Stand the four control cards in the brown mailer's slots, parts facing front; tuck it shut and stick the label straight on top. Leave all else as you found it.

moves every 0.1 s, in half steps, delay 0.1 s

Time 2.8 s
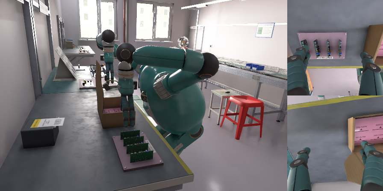C518 R451567534500600500524500403126t500425646i512574647m488574647e431522606 L483576427499600500476500597126t500575645i512426647m488426647e558528434

hold
R500494500e493510493 L500494500e501488504
R500480500e484520485 L500480500e503466511
R500464500499500501500e483518480 L501464501e503448514
R501452501e488506478 L501452501499500501500e503444511
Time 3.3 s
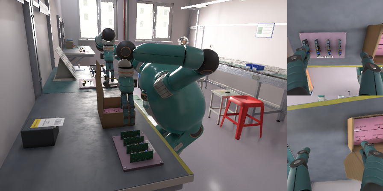C518 R451564534500600500524500403126t500425646i512574647m488574647e430524604 L484573427499600500476500597126t500575645i512426647m488426647e558524435

R501446501e495494479 L500446500e503446508
R500450500e498488482 L500450497e500450506
R499460499e500488486 L500460500e499456501
R499468499e498490487 L499468501e500458500
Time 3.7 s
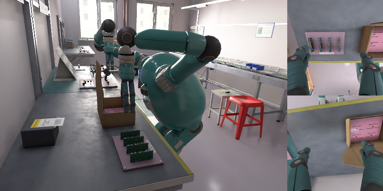C518 R451553534500600499524500403126t500425646i512574647m488574647e428524600 L484562427498600500476500597126t500575645i512426647m488426647e558513437

R497482500e498498490 L499480499501500499500e499460499
Re497510492 L499494499e497478500
R499504499
L500502500
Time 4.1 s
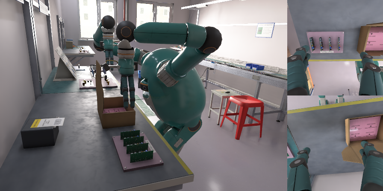C518 R451550534500600500524500403126t500425646i512574647m488574647e428523598 L483559428499600500476499597126t500575645i512426647m488426647e558505437

hold
hold
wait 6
B499501500
B495504501
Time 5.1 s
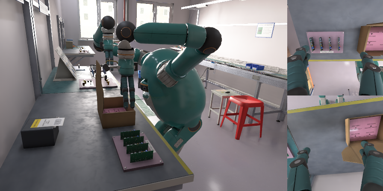C518 R451550534500600500524500403126t500425646i512574647m488574647e428524598 L483559427499600500476499597126t500575645i512426647m488426647e558505437

B488510502
R504498499 B481516504
B474522505
B468526506
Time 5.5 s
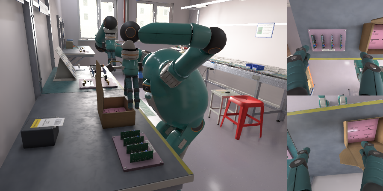C518 R456550531500600500525499403126t500425646i512574647m488574647e433524595 L489559425499600500475500597126t500575645i512426647m488426647e564505435

B464530506
B461532507
B459534507
B458535507
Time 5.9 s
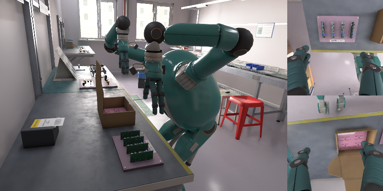C518 R475550521500600500527500404126t500425646i512574647m488574647e450524584 L510559415499600500473500596126t500575645i512426647m488426647e585505427

B458535507
B459533508
B462531507
B467527506
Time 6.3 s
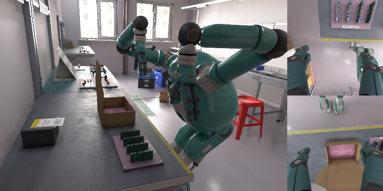C518 R498550509500600500529500404126t500425646i512574647m488574647e471524572 L535559404499600500471499596126t500575645i512426647m488426647e609505418

B472523505
B477519504
B484514503
L499500501 B491508502
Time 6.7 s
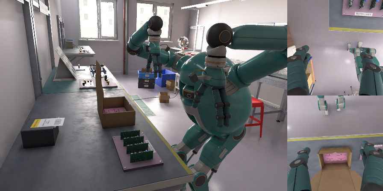C518 R514549502500600500530500405126t500425646i512574647m488574647e486524564 L553559397499600500470499595126t500575645i512426647m488426647e627505412

hold
hold
hold
hold
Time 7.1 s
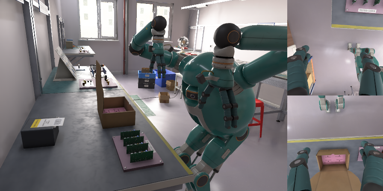C518 R517550500500600500531500405126t500425646i512574647m488574647e489524562 L556559396499600500469499595126t500575645i512426647m488426647e630505411

hold
hold
L497502500
L494508503504498501500e498512490
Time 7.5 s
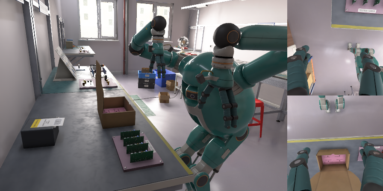C518 R517550500500600500531500405126t500425646i512574647m488574647e489524562 L556559396499600500469499595126t500575645i512426647m488426647e630505411

L490514504506496503500e497520483
L483518506507496504500e493526479
L478522509510496504500e488532475
L471526516511496503500e481540468
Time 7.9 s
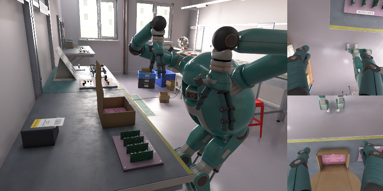C518 R517550500500600500531500405126t500425646i512574647m488574647e489524562 L554561397497600504467495594126t500575645i512426647m488426647e629509408

L464528523511496503500e473544465
L455530529511496503500e464546465
L450528535513498501500e454544467
L444522543511500500500e446538470
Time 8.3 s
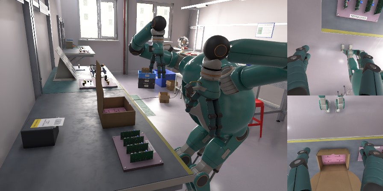C518 R517550500500600500531500405126t500425646i512574647m488574647e489524562 L546567402495599513464486592126t500575645i512426647m488426647e623518401

L439518549
L439512555501502499500
L440506559500504497500e423516487
L443498559497504497500e422504494
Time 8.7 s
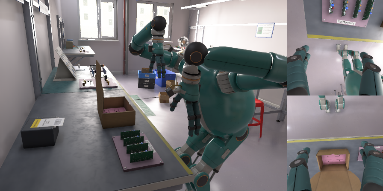C518 R517549500500600500531500405126t500425646i512574647m488574647e489524562 L533571413496598518465482592126t500575645i512426647m488426647e610526395

L446492559491504497500e424492501
L451490556491504497500e427488507
L457486553490504499500e435480512
L464486546487504499500e444476515
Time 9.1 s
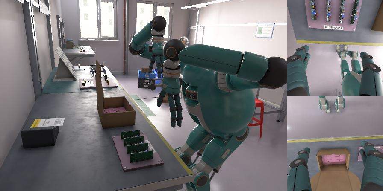C518 R517549500500600500531500405126t500425646i512574647m488574647e489524562 L522570425499599513467487594126t500575645i512426647m488426647e593525395

L472484540486502500500e454476516
L478486531487500502500e463480515
L483488523490500502500e473482513
L490490516494502500500e482484510
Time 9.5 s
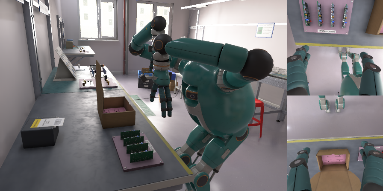C518 R517550500500600500531500405126t500425646i512574647m488574647e489524562 L515567434499600504469496595126t500575645i512426647m488426647e582520398

L494494509497500500500
L497498503499500501500
hold
hold
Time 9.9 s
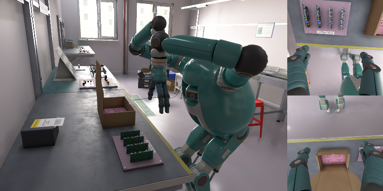C518 R517550500500600500531500405126t500425646i512574647m488574647e489524562 L514566436499600500469499595126t500575645i512426647m488426647e579518400

R490500507499504499500t500504500i500496500m500496500 L497502500t500496500i500504500m500504500
R479500516494510497500t500512500i500488500m500488500e492494540 L494504500t500488500i500512500m500512500
R464502529489520495500e490486574 L489508500499500499500t500488500i500512500m500512500
R454502539486526492500t500510499i500490499m500490499e492482598 L483512500t500490500i500511500m500511500
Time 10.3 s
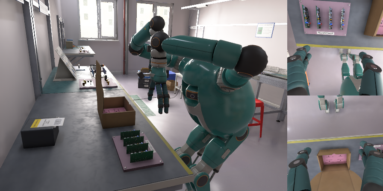C518 R514550502501600498527498404122t500430646i512569647m488569647e488523566 L513566436499600500469499595122t500570646i512431647m488431647e579518400

R447502546484530490500t500507499i500490499m500490499e497484606 L479514499499500499500t500493500i500511500m500511500
R443502548484530490500t500506500i500489500m500489500e502494605 L479514499497500500500t500494500i500511500m500511500
R440504548483532489500t500506500i500488500m500488500 L479516499t500495500i500511500m500511500
R440502548483532489500t500506500i500487500m500487500 L479514499499500499500t500494500i500511500m500511500
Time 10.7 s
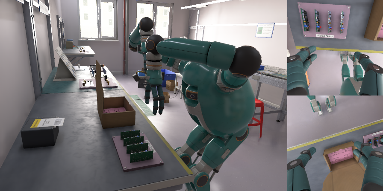C518 R503550511506599486505485401096t500441645i512555646m488555646e487521588 L509569436500600499469501595096t500559646i512446647m488446647e575519401

R440502548484530488500t500507500i500488500m500488500 L480514497499500499500t500493500i500511500m500511500
R440502548484530485500t500508500i500488500m500488500 L480514497t500492500i500511500m500511500
R440502548484530485500t500509500i500488500m500488500 L479516499497500500500t500491500i500512500m500512500
R441504546486530483500t500509500i500488500m500488500 L479516499t500491500i500512500m500512500
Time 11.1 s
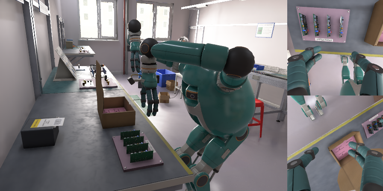C518 R490551521510595471480474406074t500449646i512540647m488540647e489526606 L505572435500600498469502595076t500551646i512458647m488458647e571520402

R441504546486530483500t500509500i500488500m500488500 L480514500t500491500i500512500m500512500
R440502548486530483500t500509500i500488500m500488500 L482514499499500499500t500491500i500512500m500512500
R440502548486528480500t500512500i500495500m500495500 L479514499t500489500i500512500m500512500
R439504546487528479500t500512500i500495500m500495500 L479514499497502500500t500488500i500506500m500506500
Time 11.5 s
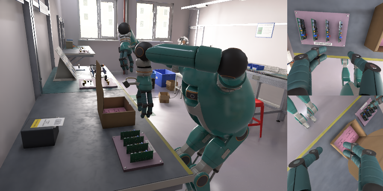C518 R477551531514590458456468416050t500460646i512526647m488526647e493531619 L500575435501600497469503595051t500540646i512472647m488472647e566521403

R440504545487528479500t500512500i500497500m500497500 L479514499497502500500t500487499i500505499m500505499
R441502543487526479500t500502500i500499500m500499500 L480516497t500487499
R441506535488526478500t500506498i500493498m500493498 L482518499497500500500t500494498i500507498m500507498e482500510
R438510521488526475500t500504500i500499500m500499500 L484518499t500497500i500501500m500501500
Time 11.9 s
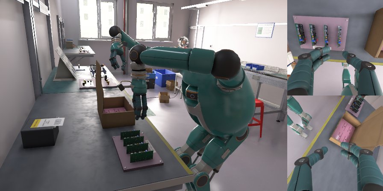C518 R464552541518582446434469431033t500472646i512522647m488522647e496535626 L496579435501600495470505595029t500526646i512480646m488480646e562522405

R439516500488524475500 L484518499499500499500t500496499i500502500m500502500
R439520480488522475500t500503501 L484520499499500499500t500487496i500507498m500507498
R437524470488522472500t500507498i500495499m500495499 L484520499t500499500i500500501m500500501
R437524467488522472500t500502500i500501500m500501500 L484520499497500500500t500495499i500504499m500504499
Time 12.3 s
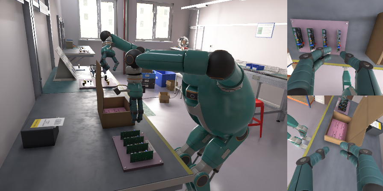C518 R450555541522573435418478447027t500476645i512520646m488520646e493539622 L492583435502600494470507595018t500519644i512484646m488484646e559523407

R439524466490522473500 L486520497t500505502i500495501m500495501
R441522466490522473500t500498501 L484518499t500503502i500496501m500496501
R451520472491518478500 L487514499
R463516481493514485500 L492512500499500499500
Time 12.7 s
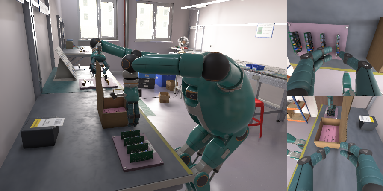C518 R437560534526562426407494463025t500479645i512521646m488521646e487544609 L489587434502600492470508595018t500518645i512483646m488483646e556525408

R477508489497508492500 L496506501
L499502501
R499500499
R500500500
